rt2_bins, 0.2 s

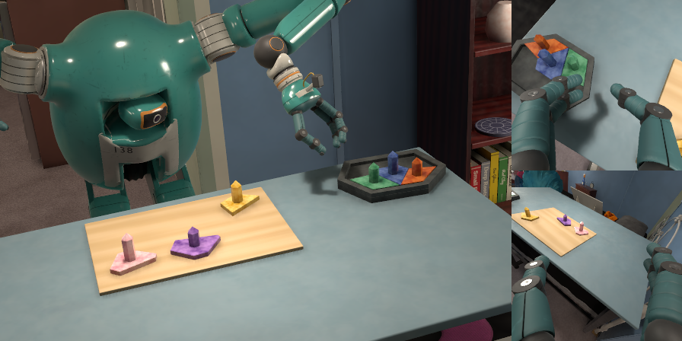R 347 -364 226, 84 44 -31, 53 -79 31, 126, tips 0 -75 146, 12 74 147, -12 74 147. L 542 343 114, 59 30 -75, 43 -90 -2, 37, tips 0 27 146, 12 -27 147, -12 -26 147. Base. Camera 2001 -224 799, -87 24 -43, 30 95 -9

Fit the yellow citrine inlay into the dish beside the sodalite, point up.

0 128 128 128 128 128 128 0 128 128 128 128 128 128 128 128 128 124 111 129 129 125 86 179 128 128 128 128 128 128 128 128 128 128 128 128
